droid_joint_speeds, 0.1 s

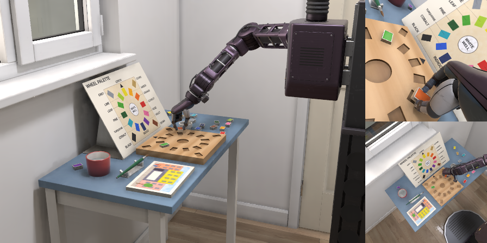R joints 88 38 -127 92 44 -24 61, 546 -130 51, 0 0 -100, 88 48 0, 8, tips 13 25 104, 13 52 105, 6 37 53, -8 35 47, -19 35 43. Torso joints 629. Base. Camera -99 1393 623, 36 -88 -31, -92 -38 -1

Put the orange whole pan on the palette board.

[0.02, 0.01, 0.01, 0.02, 0.04, -0.02, -0.04, 1.00, 0.000, 0.000, 0.000, 0.000, 0.000, 0.000, 0.000, 0.000, 0.000, 0.000, 0.000, 0.000, 0.000, 0.000, 0.000, -0.011, 0.000, 0.000, 0.00]
